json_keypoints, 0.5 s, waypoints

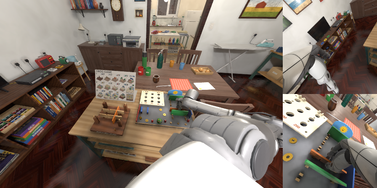R 287 -665 51, -14 17 -98, 64 -73 -22, 6, tips 17 39 134, 26 61 136, 6 62 135, -11 44 71. L 352 418 493, -1 0 -100, -97 -26 1, 104, tips 9 10 133, 25 -112 135, 6 -113 135, -11 -113 131. Base. Head -42 42. Camera 113 -56 719, 55 -50 -67, -67 -74 0
{"right": {"points": [304.5, -685.5, 167.9, 279.0, -655.8, 53.7, 295.5, -674.6, 48.0], "thumb": [16.7, 39.4, 134.4], "index": [25.9, 61.2, 135.8], "middle": [6.4, 61.5, 135.2], "ring": [-10.7, 43.5, 71.3]}, "left": {"points": [353.1, 418.2, 612.5, 292.7, 402.3, 492.9, 412.2, 434.1, 492.2], "thumb": [8.8, 9.9, 133.1], "index": [24.9, -112.5, 134.8], "middle": [6.5, -112.6, 135.3], "ring": [-11.4, -113.2, 131.3]}, "base": [0.0, 0.0, 0.000], "head": [-0.733, 0.734]}

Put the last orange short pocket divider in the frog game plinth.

{"right": {"points": [304.2, -685.2, 168.0, 280.4, -657.5, 53.3, 293.5, -672.4, 48.7], "thumb": [18.4, 52.1, 130.9], "index": [25.1, 53.1, 134.1], "middle": [6.5, 56.0, 133.9], "ring": [-10.7, 43.5, 68.3]}, "left": {"points": [352.9, 418.2, 612.6, 292.5, 402.2, 493.0, 412.1, 434.0, 492.3]}}
